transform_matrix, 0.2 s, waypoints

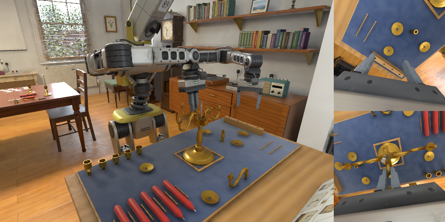R 381 64 1049, 18 0 -98, 4 -100 0, 9. L 425 376 1013, 0 0 -100, -88 -48 0, 77. Base. Camera 941 -453 1316, -78 52 -35, 56 83 -1
right matrix: 0.983 0.041 0.177 0.381 0.041 -0.999 0.003 0.064 0.177 0.005 -0.984 1.049; gripper: 0.009
left matrix: 0.475 -0.880 0.000 0.425 -0.880 -0.475 0.002 0.376 -0.002 -0.001 -1.000 1.013; gripper: 0.077
base: 0.000 0.000 0.000

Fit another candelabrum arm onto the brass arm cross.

right matrix: 0.983 0.048 0.177 0.381 0.048 -0.999 0.003 0.064 0.177 0.006 -0.984 1.044; gripper: 0.000
left matrix: 0.466 -0.885 -0.002 0.424 -0.885 -0.466 0.002 0.376 -0.002 0.001 -1.000 1.013
base: 0.000 0.000 -0.001
